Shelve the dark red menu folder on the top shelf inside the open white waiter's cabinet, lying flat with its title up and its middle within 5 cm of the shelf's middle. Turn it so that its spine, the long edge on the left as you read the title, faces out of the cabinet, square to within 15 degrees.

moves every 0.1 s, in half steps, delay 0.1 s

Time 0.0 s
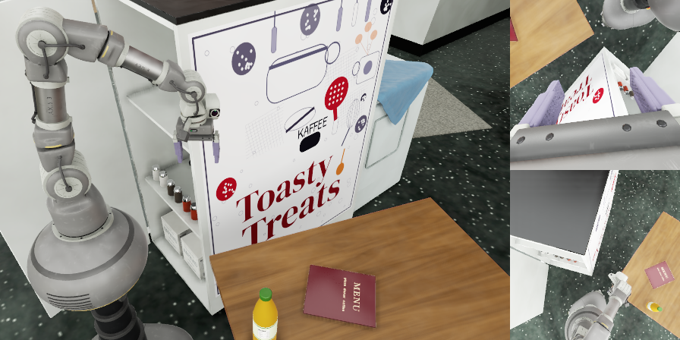C539 R462680482500600500400500502094e392580460

hold
R500504500
R500514500e500516500
R500532500e500532500
R500548500e500548500
R499562498e504554502
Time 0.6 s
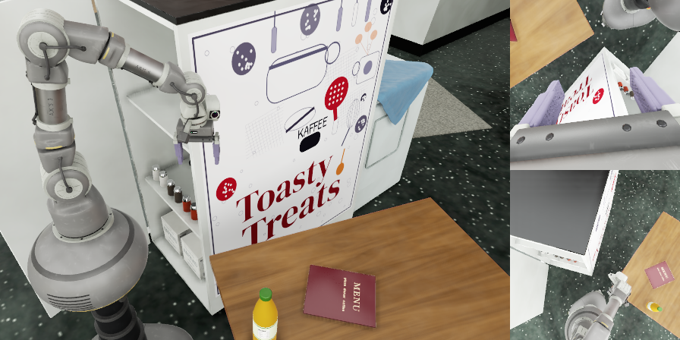C539 R462683483500600500400500502094e392582460

R499564498e504554502
R500562500e504554502
R500554500e500554500
R500550500e499554498
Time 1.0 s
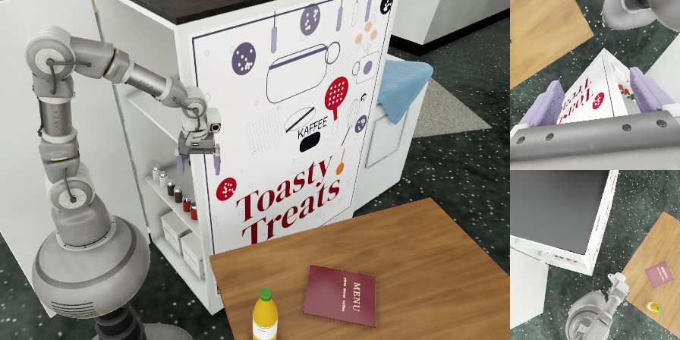C539 R462693482500600500400500502094e393591460

R500552500e499554498
R500552500e500554500
R500554500e500554500
R500552500e498554501
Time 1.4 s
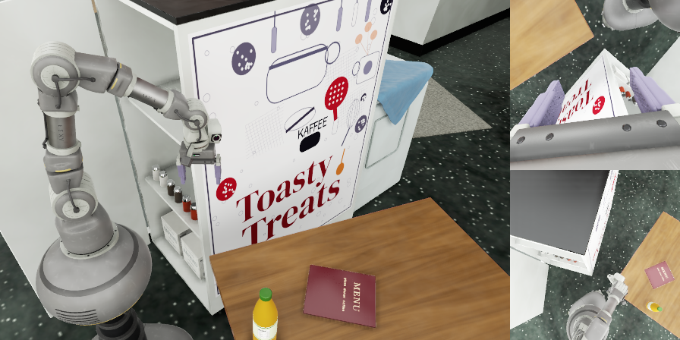C539 R462702482500600500400500502094e393600460

R500546500e496554498
R500532500e493546497
hold
hold
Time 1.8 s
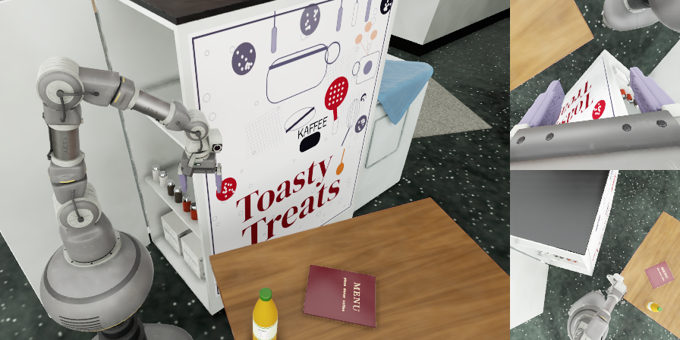C539 R462710482500600500400500502094e393609460

hold
hold
hold
hold
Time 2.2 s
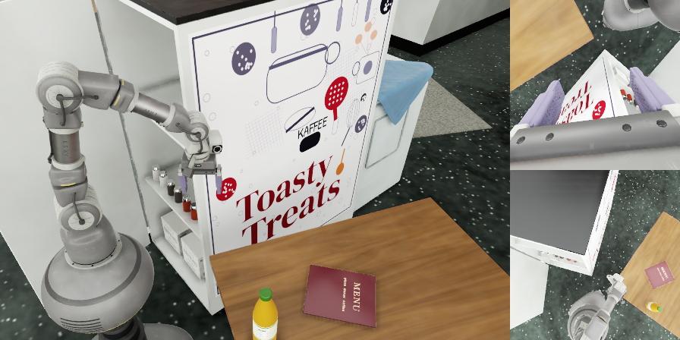C539 R462710482500600500400500502094e392610460

R523510494500508493500
R548520485498518487500
R579530476499528478500
R597536470501534474500
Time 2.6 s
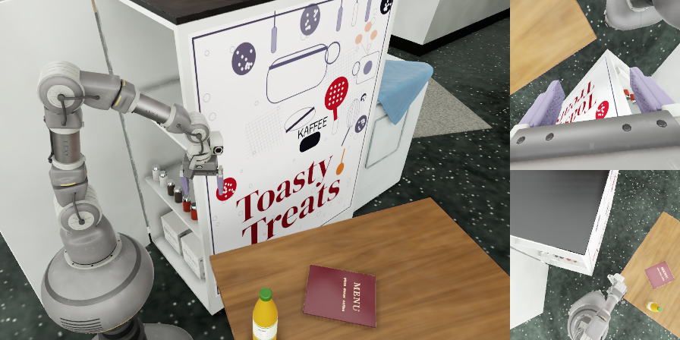C539 R465712482503600500400503505094e394610461

R607540468504536470500
R612542467505538469500
R613544469506540471500
R611544470509540471500
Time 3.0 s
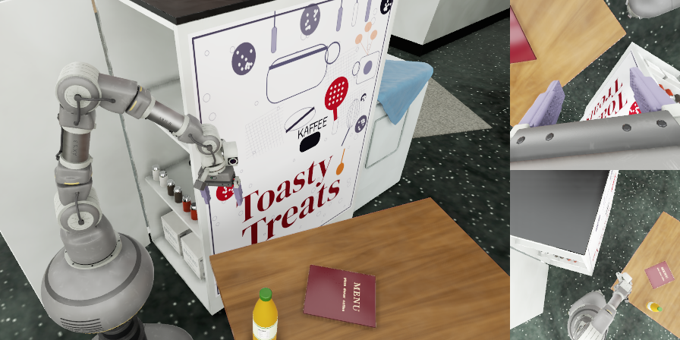C539 R481718477517599499405517525094e403613464

R610546471512542472500
R608548470513542474500
R604548470515542477500
R601548470517542478500
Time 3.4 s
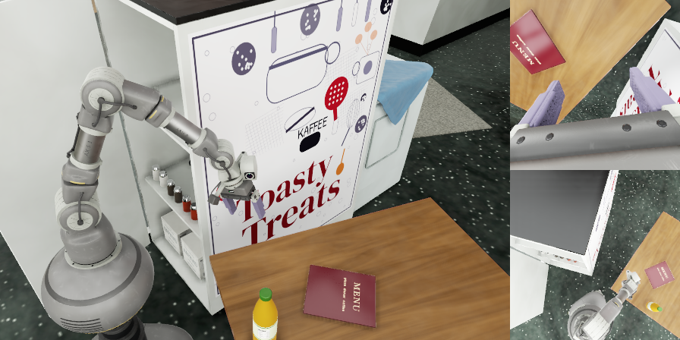C539 R499726472531595499417528547094e415617468

R597548470518542477500
R592548471519542479500
R590548471519542479500
R587550470519542482500
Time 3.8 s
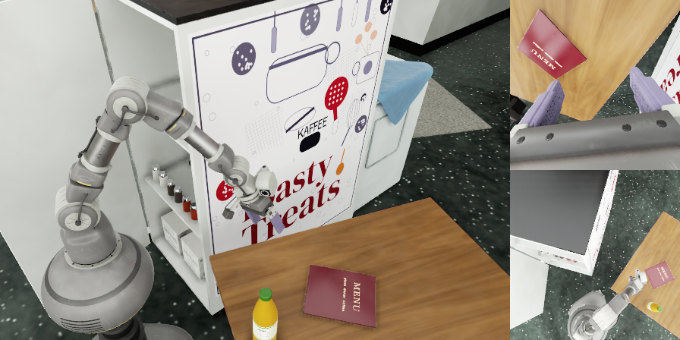C539 R516734467542591499434531568094e428624469

R583552468520542483500
R580552468521542485500
R577552467521542485500
R576552466521542485500
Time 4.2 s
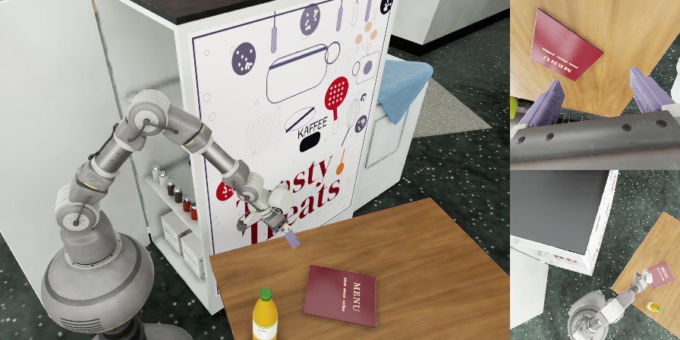C539 R529742462549587498455528585094e439633467

R574554467521542485500
R573558465521544485500
R574560462521544485500
R572562463521544485500
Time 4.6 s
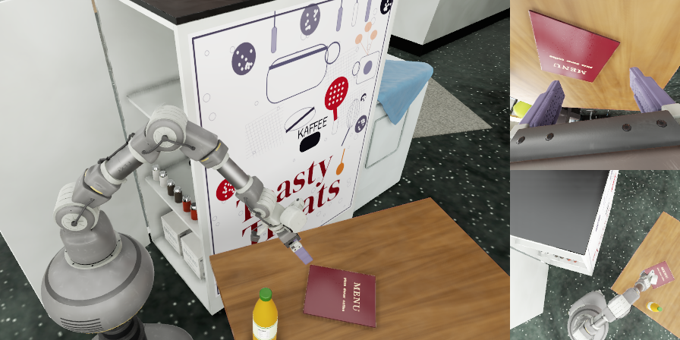C539 R542751456555583495479519596094e449643465

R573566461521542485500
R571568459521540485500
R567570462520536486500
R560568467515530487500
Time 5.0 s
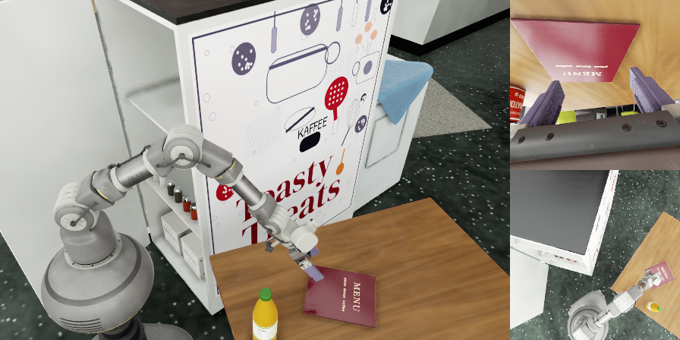C539 R554762449560580491504508600094e458656463

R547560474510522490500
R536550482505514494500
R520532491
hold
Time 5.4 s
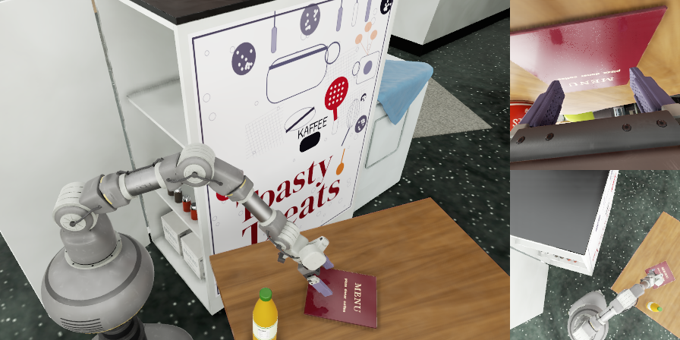C539 R562772444563577488519501598094e464670462

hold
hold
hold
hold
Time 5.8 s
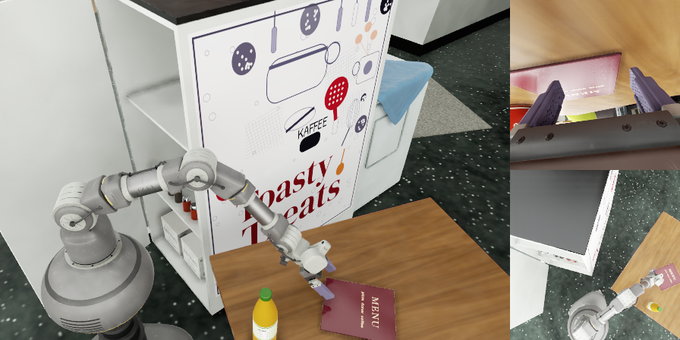C539 R564775444563577487520500598094e465672462

hold
R516502481500502500500
R533504460500506500500
R552506436500508500500
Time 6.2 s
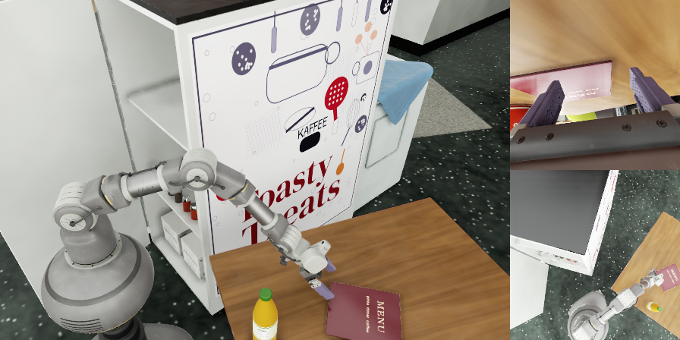C539 R564775444563577487520500598094e465672462

R558506427500510500500
R558506429500510500500
R552506436500510500500
R542504448
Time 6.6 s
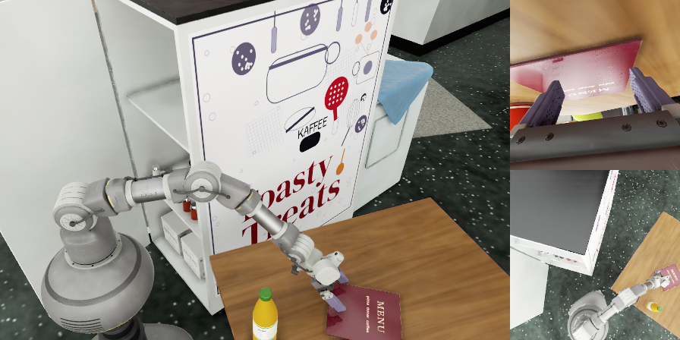C539 R573776433562577484525500597094e468684460

R533502460499506498500
R519502474
hold
hold
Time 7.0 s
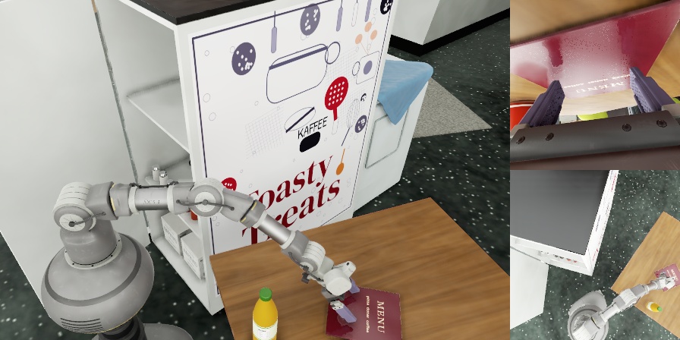C539 R579777425561577482528500596094e470694457

hold
R500498500
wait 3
R500498500
hold
hold
R500500500
R500506500
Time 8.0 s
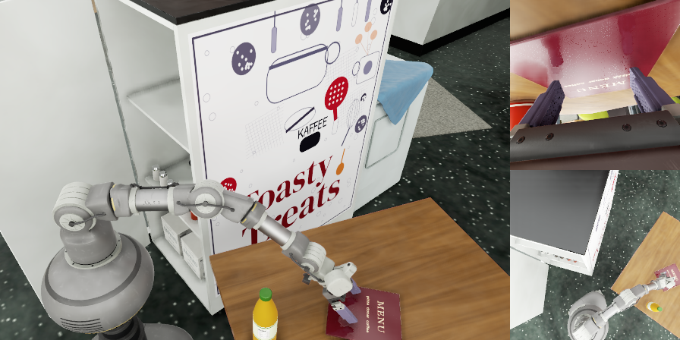C539 R579777425561577481529500596094e470695457

R498510501
R497514500
R497514500
R499514498
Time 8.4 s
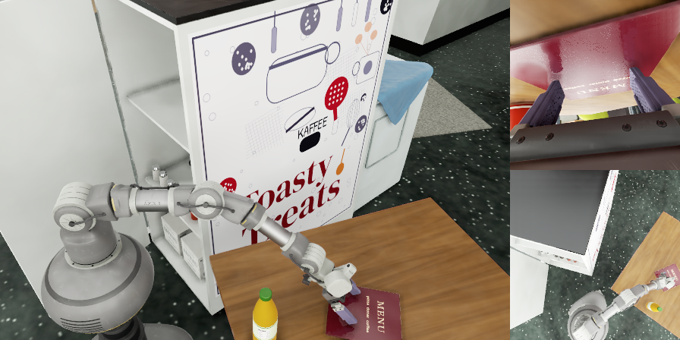C539 R579778425561577481529500596094e470696457

R500514500
R500500500
hold
hold
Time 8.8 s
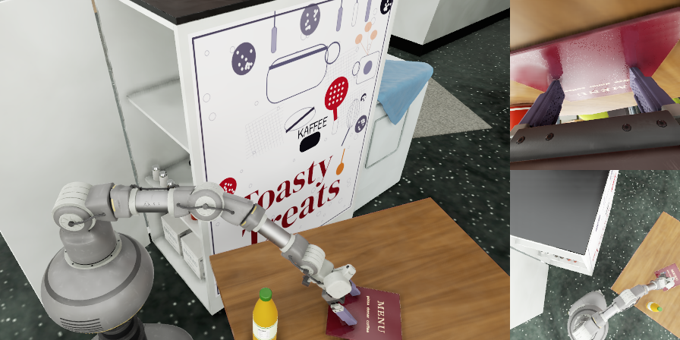C539 R579779425562576481529500596094e470697456

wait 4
R500502500
R498504501
R494506512500496500500
R490506527500490500500
R482506547500484500500
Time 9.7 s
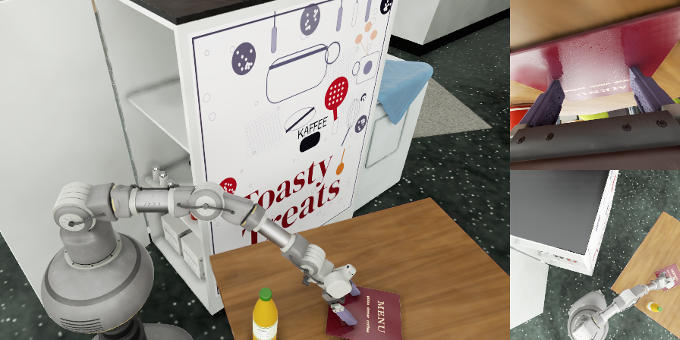C539 R579779425562576482529500596094e470696457

R476506563501478502500
R469506581501472502500
R464506592501468502500
R461506601501466502500
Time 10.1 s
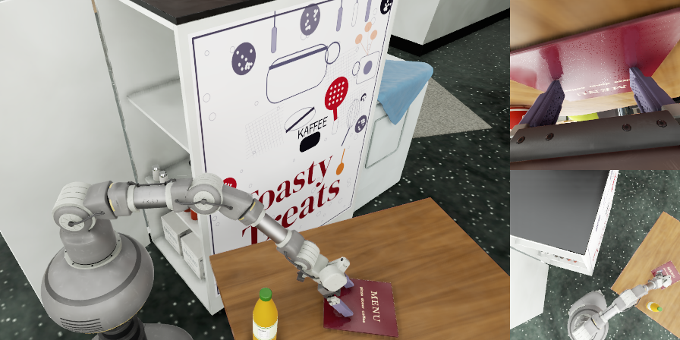C539 R576779434564576488518500598094e469688457

R462506605500464503500
R460506607500464503500
R460506607500462503500
R460506607501464502500
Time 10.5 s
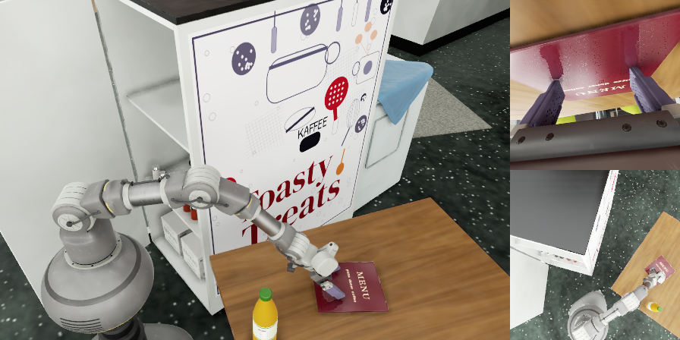C539 R570779450565576500499500600094e468679453

R462506605501462502500
R460504607501464502500
R459506605501464502500
R459506605501464502500
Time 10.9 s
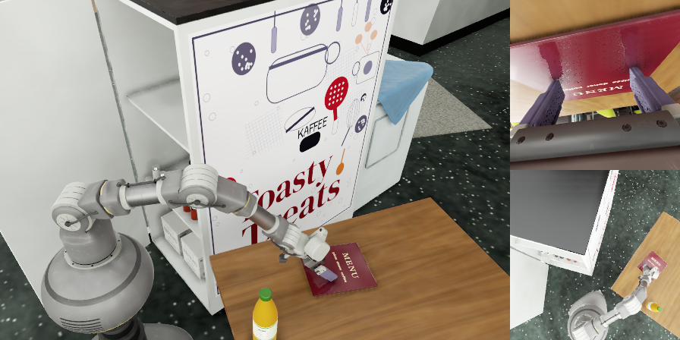C539 R564779467563576513479500598094e467676449

R460506602500464500500
R464506597498464501500
R465506589498468501500
R469506581500472503500
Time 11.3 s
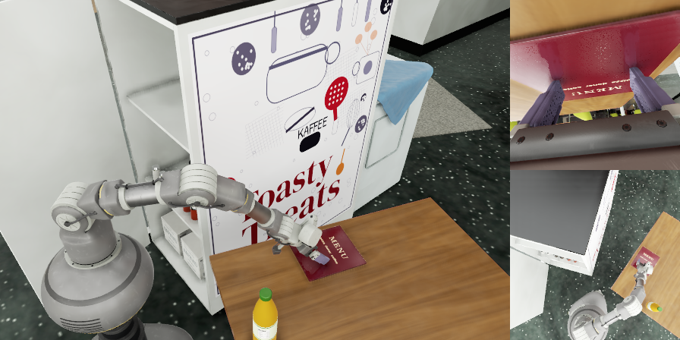C539 R558779483560576525461500592094e466675448

R472506571501476502500
R477504558500480500500
R481504546500484500500
R488504528500488500500
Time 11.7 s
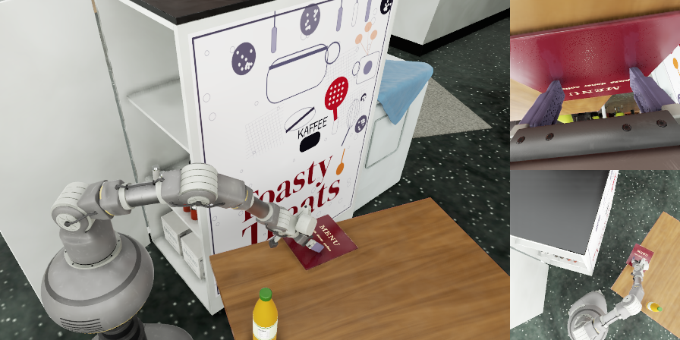C539 R554779495555576533448500586094e466675450

R493504515
hold
hold
hold
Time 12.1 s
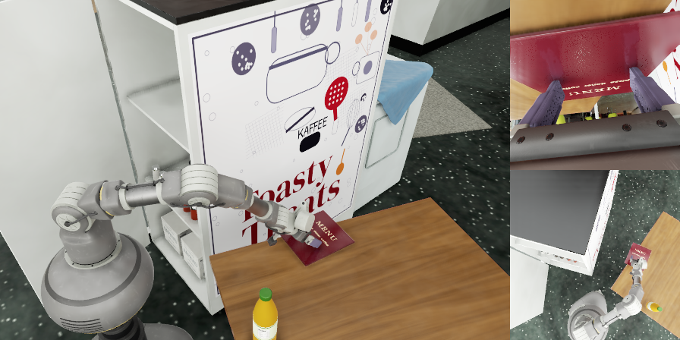C539 R552779499554576536444500583094e467676449

R501500502498500501460
R498492504499500498460
R491476519496500491460
R482460537492500479500
R474456560487500468500e486458539
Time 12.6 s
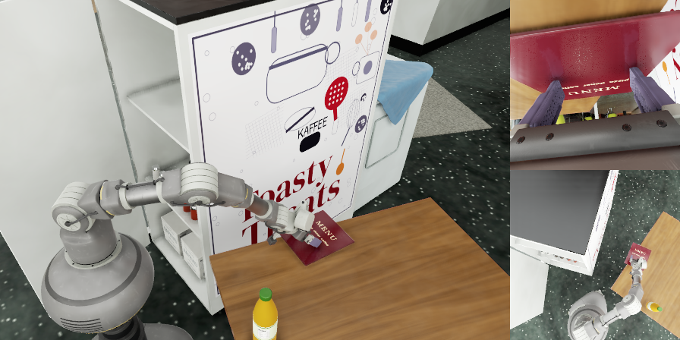C539 R552778500554576536444501583094e466674450

R470464578482502461463
R471476584478502459500
R478484582475502459500
R486494574473500458500
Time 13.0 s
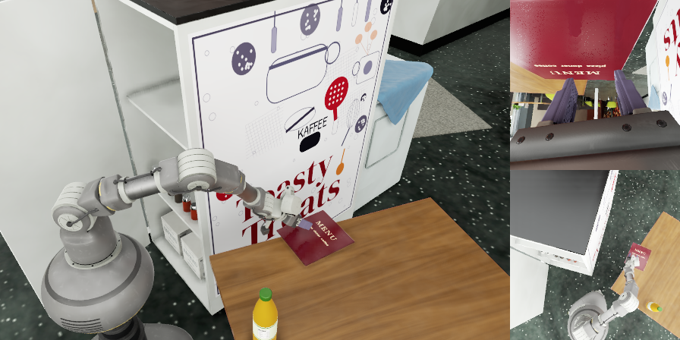C539 R548772511569567529446520582054e464668459

R495502565469502460500
R504508554468502462500
R510512545466502466500e486548598
R516516533464504467500e487556585
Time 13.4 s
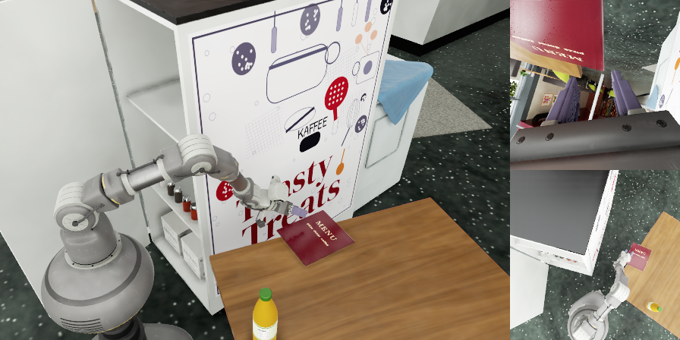C539 R546771522583553519454544577047e462671478

R518520522462506468500
R518524514462508471500
R515524507460510472500
R512524499460512475500
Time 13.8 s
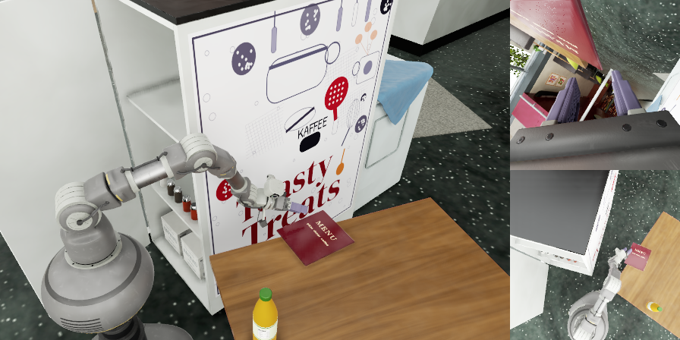C539 R549775527591540507466567566047e460681492

R505524494459514477500
R499522491459516480500
R492520489460520482500
R486516488458522483500
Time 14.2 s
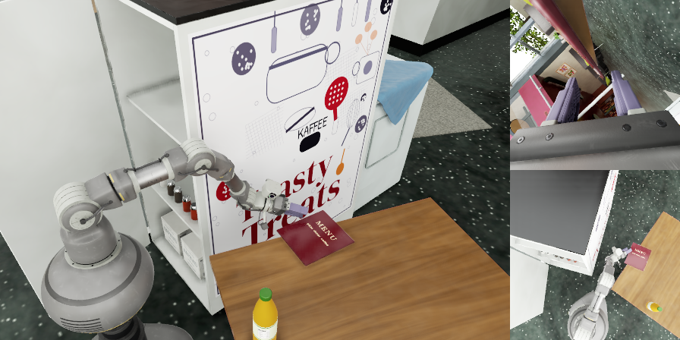C539 R551779526596527492480584550047e457693502

R481514487460524485500
R478512486460526489500
R476508483461528491500
R477506485461528493500
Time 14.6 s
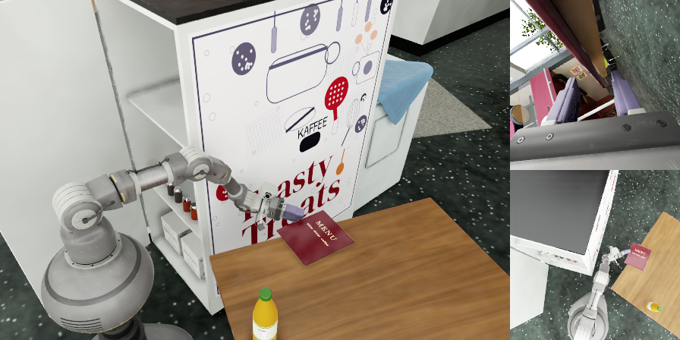C539 R548781524596515474493595531047e453704508

R480504482464528494500
R489502481469526498500
R499500478474522499500
R512498479480516499500
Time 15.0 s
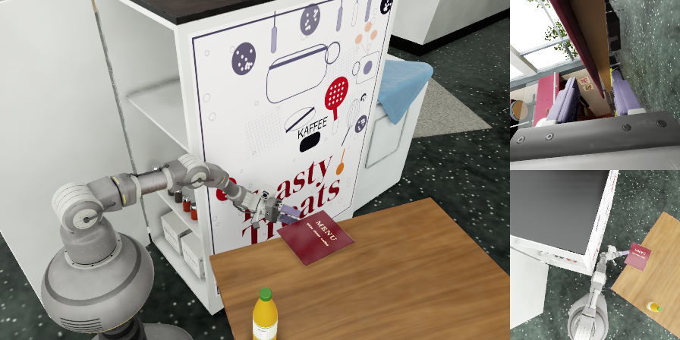C539 R545782522590505457500599510047e449715511

R518498480484512499500
R517498486
hold
hold
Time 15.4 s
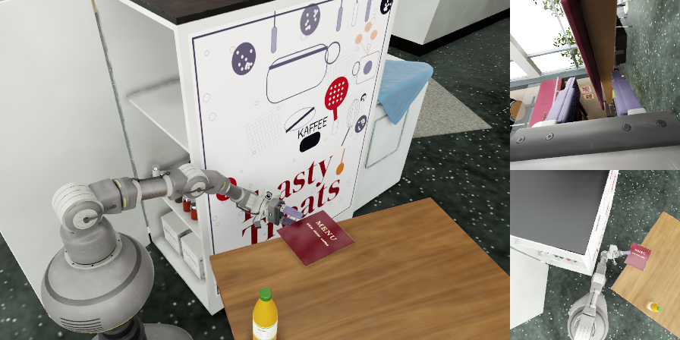C539 R547782518586500450500600500047e448724509

hold
R500500500500500500460
R500500500500500500460
R500500500500500500460
R499498498500500500460
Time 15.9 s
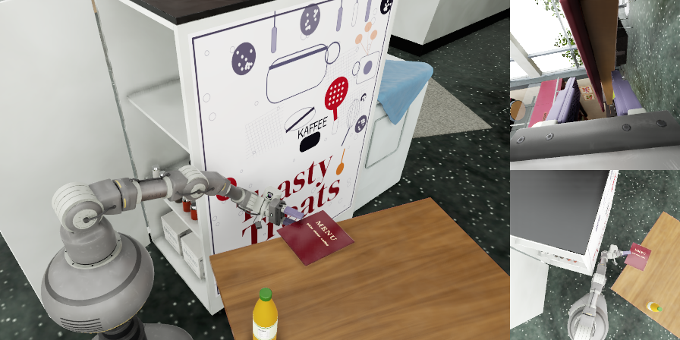C539 R548782518586500449500600500043e448725509

R499498498500500500479
hold
hold
hold
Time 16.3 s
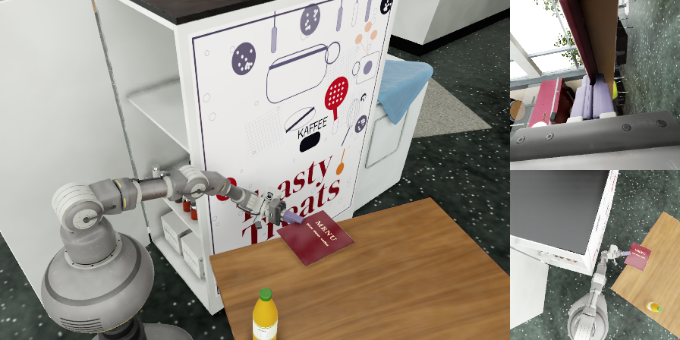C539 R547782518586500449500600500005e449724509

R500496500
R500488500
R500478500500498503500
R500470497501496504500
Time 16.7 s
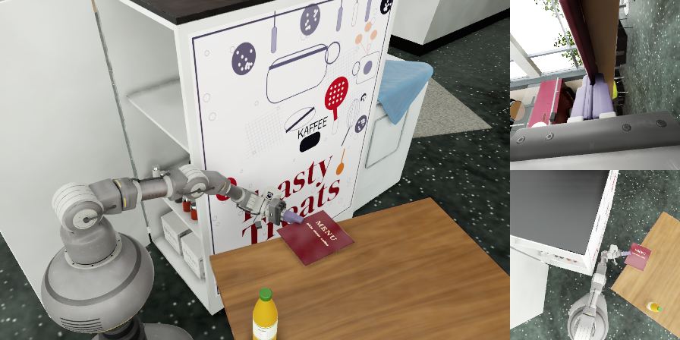C539 R548781518586500450500600500005e449724509

R498468494
R498474494501498504500
hold
hold
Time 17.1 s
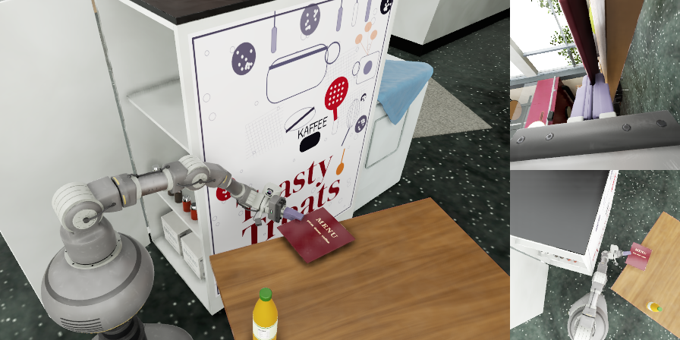C539 R547777517587503451497600501005e451714510

hold
R500498500499500498500
hold
R498484494500498503500
R497460485500494510500
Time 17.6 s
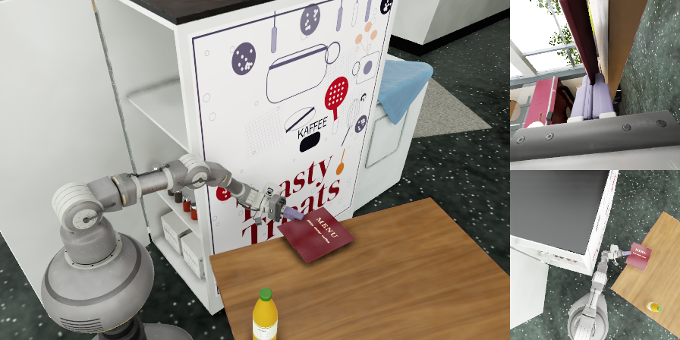C539 R547776517587503451497600501005e451713510

R491430470501488519500
R483406456503486528500e518310460
R472394444503484535500
R463390438503486539500
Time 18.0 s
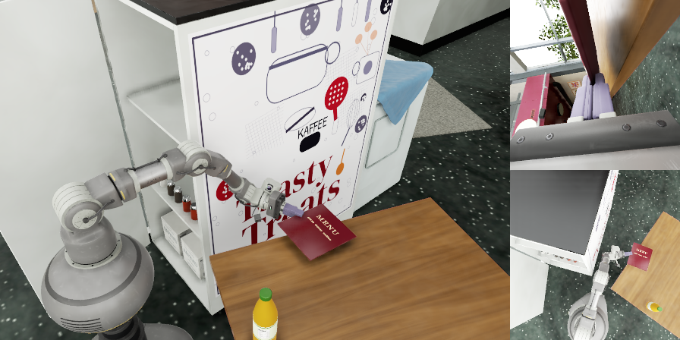C539 R546768514589511457488599501005e453694508

R452394436503486539500
R442396436502490538500
R432400438501490536500
R421404441500492534500e433350420
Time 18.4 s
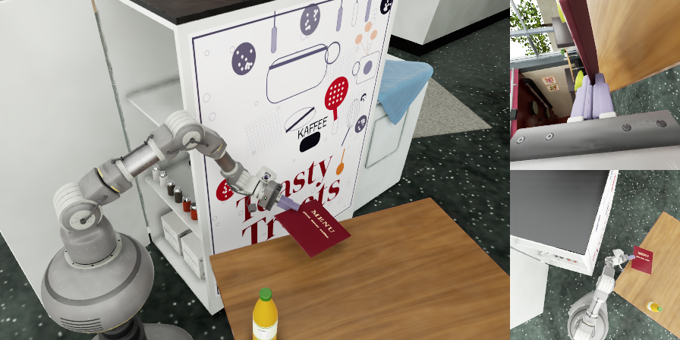C539 R539751504588532465466594502005e450661496

R412408445502494533500e424364421
R404412451502496530500
R397416458503496528500
R390420466503498525500
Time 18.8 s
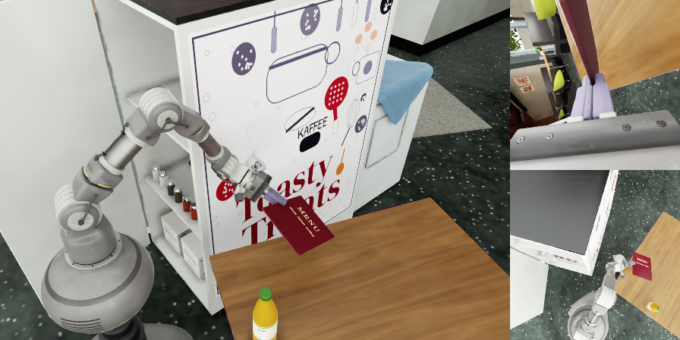C539 R526735495582549470449586501005e438637483

R383426473503498522500
R380430480504500519500
R376434488503500515500
R373438494502500513500
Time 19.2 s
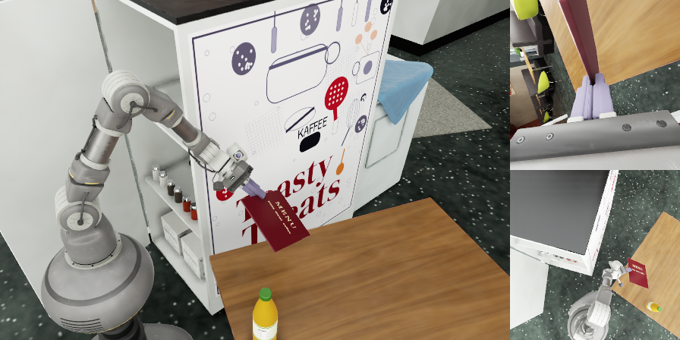C539 R507723490575560472438578502005e420621475

R372442503504498512500
R369446510503498510500
R368448515503498508500
R369452519502498506500
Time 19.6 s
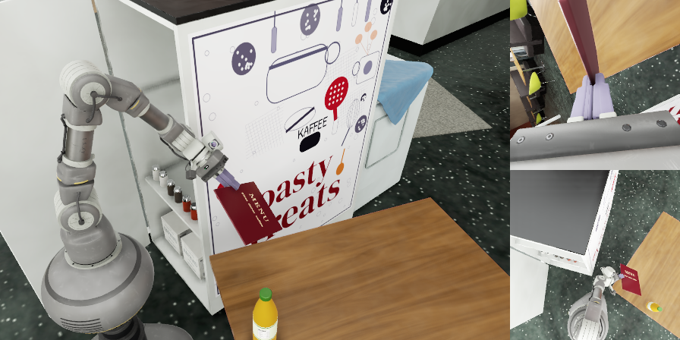C539 R486713490571566475432574504005e400612468

R369454527503496505500
R370458531503494505500
R370460538504492502500
R371462543503492500500e412502452
